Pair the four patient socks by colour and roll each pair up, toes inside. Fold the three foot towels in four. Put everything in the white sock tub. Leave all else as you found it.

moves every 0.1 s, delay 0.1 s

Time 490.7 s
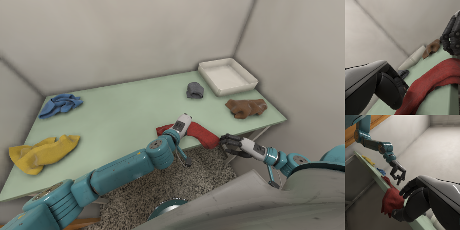C552 R555623301439570537440428536041t515519624i521575625m504575625e596588210 L516616322525583550463556426000t521456580i517453624m506456575e429594248 E478552

L503507502
hold
L500500500500500501500
hold
L500500500
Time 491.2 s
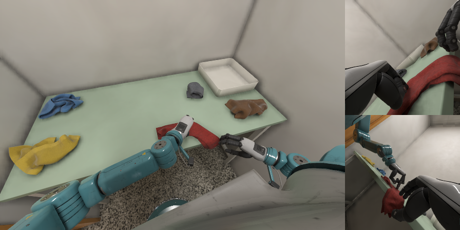C552 R555623301439570537441428536041t515519624i521575625m504575625e596588210 L518619323525583550463556426000t521456580i517453624m506456575e432595247 E478552

hold
hold
L500501500
hold
L500501500
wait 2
L500501501
hold
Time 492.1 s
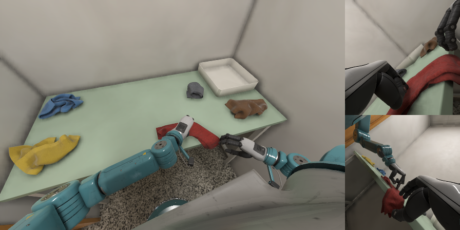C552 R555623301439570537441428536041t515519624i521575625m504575625e596588210 L518619323525583550463556426000t521456580i517453624m506456575e432595247 E478552

hold
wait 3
L500501500
hold
L500502500
hold
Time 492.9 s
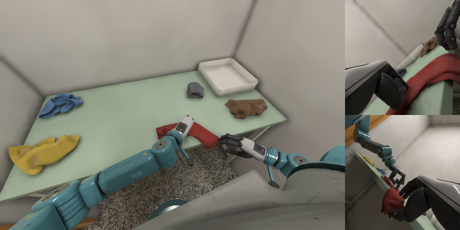C552 R555623301439570537441428536041t515519624i521575625m504575625e596588210 L518620323525583550463556426000t521456580i517453624m506456575e432595247 E478552

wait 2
L500501501
L500502501
L500502501
hold
L500501500
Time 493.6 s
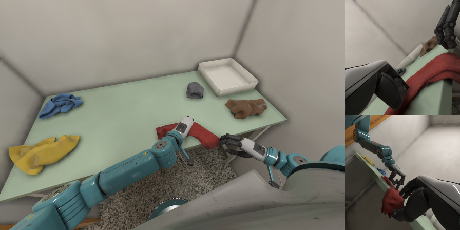C552 R555623301439570537441428536041t515519624i521575625m504575625e596588210 L518621324525583550463556426000t521456580i517453624m506456575e432596247 E478552

hold
L500501500
L500501500
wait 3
L500501500
hold
L500501501
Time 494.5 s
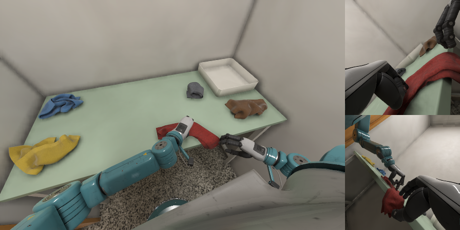C552 R555623301439570537441428536041t515519624i521575625m504575625e596588210 L518621324525583550463556426000t521456580i517453624m506456575e432596247 E478552

L500501501
Li500498501
hold
L500501500
hold
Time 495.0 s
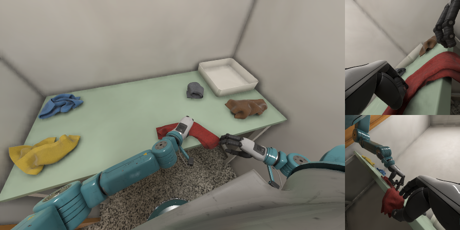C552 R555623301439570537441428536041t515519624i521575625m504575625e596588210 L518622324525583550463556426000t521456580i517452625m506456575e433596247 E478552

L500501500
Li499500500
L500501501
hold
L500501500
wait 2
Li500501500
hold
L499501501
L499501502i500502499
L498501503
L496501504
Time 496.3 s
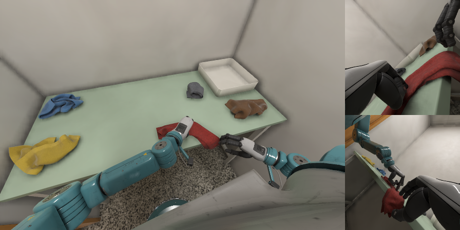C552 R555623301439570537441428536041t515519624i521575625m504575625e596588210 L518622324525583550463556426000t521456580i517451625m506456575e433596247 E478552

L495501506i500503499
L494501507i500501500
L495502506i500501500
L495502506
L495501506
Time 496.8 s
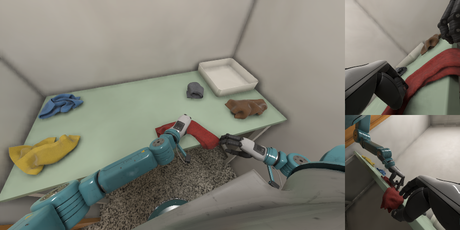C552 R555623301439570537441428536041t515519624i521575625m504575625e596588210 L516622327525583550463556426000t521456580i517453624m506456575e431595248 E478552

L494502506
L495502505
L497502504
L498502503i500500499
hold
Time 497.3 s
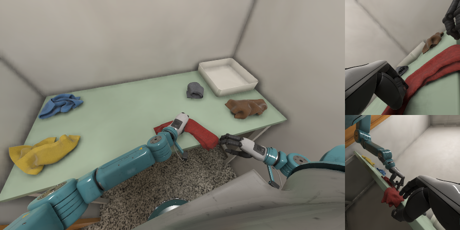C552 R555623301439570537441428536041t515519624i521575625m504575625e596588210 L514622329525583550463556426000t521456580i517453624m506456575e430594248 E478552

hold
hold
Li499498501
hold
hold
Li499498501
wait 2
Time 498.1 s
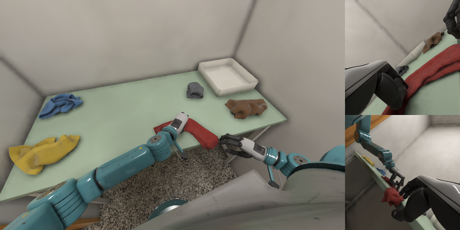C552 R555623301439570537441428536041t515519624i521575625m504575625e596588210 L514622329525583550463556426000t521456580i517452625m506456575e430594248 E478552

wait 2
L499501501
L498501502i500501500
L497502502
L496502503
L495501503
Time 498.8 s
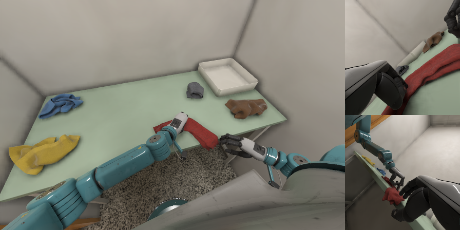C552 R555623301439570537441428536041t515519624i521575625m504575625e596588210 L513622330525583550463556426000t521456580i517451625m506456575e430594248 E478552

L495502503i500501499
L496502503
L497502502
hold
hold
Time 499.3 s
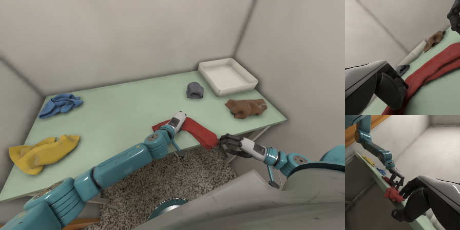C552 R555623301439570537441428536041t515519624i521575625m504575625e596588210 L511622331525583550463556426000t521456580i517453624m506456575e429594249 E478552

L499502501
Li500498501
hold
L499500500
L499496500
L499491500i499500500
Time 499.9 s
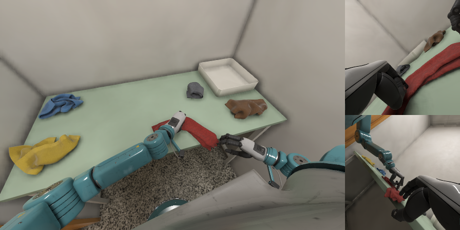C552 R555623301439570537441428536041t515519624i521575625m504575625e596588210 L511622331525583550463556426000t521456580i517451625m506456575e428593249 E478552

L499485499
L498484496i500501500e492494504
L497487492501501499500e490495501
L496490488502503499500e486498497
L494492483502505499500
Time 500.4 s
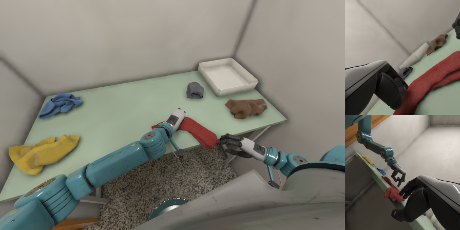C552 R555623301438570537441428536041t515519624i521575625m504575625e596588210 L510615328526582551462557427000t521456580i517452624m506456575e425591250 E478552

L493495479502506498500
L492496477503506498500
L493498479503506498500
L495499484502505499500
L497500490501503499500
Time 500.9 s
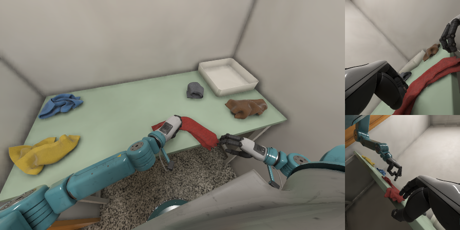C552 R555623301438570537441428536041t515519624i521575625m504575625e596588210 L506612318533579551457561434000t521456580i517452624m506456575e416592244 E478552

L499500495
hold
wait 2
R500501500 L500501501
Re501497501 Le500494499
Re500494502 L500501500e502491496
